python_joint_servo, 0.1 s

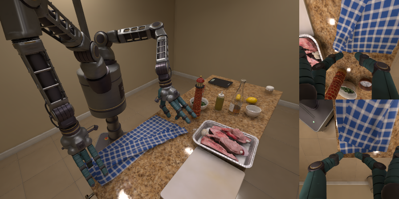R joints 93 28 6 129 -48 4 4, 52 -651 970, 0 0 -100, 71 -71 0, 42, tips 0 -37 232, 37 164 206, 0 34 235, -37 164 207. L joints -5 83 47 95 -97 58 56, 582 -335 1012, 19 -17 -97, -69 68 -25, 43, tips 0 37 232, 37 -163 208, 0 -34 234, -37 -161 210. Torso joints 324. Camera 466 -1155 1679, -4 84 -53, 100 1 -6
right.servo_j([1.620, 0.480, 0.103, 2.257, -0.829, 0.078, 0.063])
right.gripper.move(0.042)
right.move_thumb(0.000, -0.037, 0.232)
right.move_index(0.037, 0.164, 0.206)
right.move_middle(0.000, 0.034, 0.235)
right.move_ring(-0.037, 0.164, 0.207)
left.servo_j([-0.092, 1.440, 0.814, 1.667, -1.684, 1.011, 0.984])
left.gripper.move(0.043)
left.move_thumb(0.000, 0.037, 0.232)
left.move_index(0.037, -0.163, 0.208)
left.move_middle(0.000, -0.034, 0.234)
left.move_ring(-0.037, -0.161, 0.210)
torso.move(0.324)

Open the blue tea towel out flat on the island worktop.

right.servo_j([1.616, 0.480, 0.098, 2.258, -0.831, 0.074, 0.064])
right.gripper.move(0.043)
right.move_index(0.037, 0.165, 0.206)
right.move_ring(-0.037, 0.165, 0.206)
left.servo_j([-0.095, 1.440, 0.825, 1.671, -1.564, 1.102, 0.929])
left.gripper.move(0.044)
left.move_index(0.037, -0.165, 0.206)
left.move_middle(0.000, -0.035, 0.235)
left.move_ring(-0.037, -0.166, 0.205)
